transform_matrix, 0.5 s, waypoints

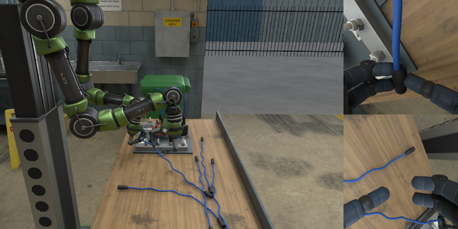R 434 -144 225, -50 5 -87, -81 34 48, 26, tips 0 -22 130, 12 21 130, -12 21 131. L 310 178 89, 13 39 -91, -60 -70 -38, 9, tips 0 12 126, 12 -15 130, -12 -13 131. Base. Camera 492 -1095 750, 0 93 -36, 100 1 1
right matrix: -0.320 -0.806 -0.498 0.434 -0.939 0.341 0.051 -0.144 0.128 0.483 -0.866 0.225; gripper: 0.026; thumb: 0.000 -0.022 0.130; index: 0.012 0.021 0.130; middle: -0.012 0.021 0.131
left matrix: 0.790 -0.599 0.130 0.310 -0.597 -0.704 0.386 0.178 -0.139 -0.383 -0.913 0.089; gripper: 0.009; thumb: 0.000 0.012 0.126; index: 0.012 -0.015 0.130; middle: -0.012 -0.013 0.131
base: 0.000 0.000 0.000

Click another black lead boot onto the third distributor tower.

right matrix: -0.320 -0.806 -0.497 0.435 -0.939 0.341 0.051 -0.144 0.129 0.483 -0.866 0.224; thumb: 0.000 -0.022 0.129
left matrix: 0.691 -0.663 0.289 0.350 -0.691 -0.487 0.535 0.387 -0.214 -0.569 -0.794 0.151; gripper: 0.000; thumb: 0.000 -0.005 0.116; index: 0.012 0.002 0.119; middle: -0.012 0.007 0.117
